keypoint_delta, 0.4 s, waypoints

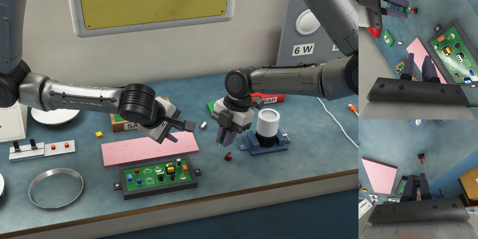R 122 803 889, -22 96 -18, 76 6 -65, 11. L -17 752 861, 46 81 37, -52 58 -62, 22. Base. Camera 1703, 0 64 77, 100 0 0

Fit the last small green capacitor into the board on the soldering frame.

R442489535460471455439470466 L483513492517480532529471503 B500500500
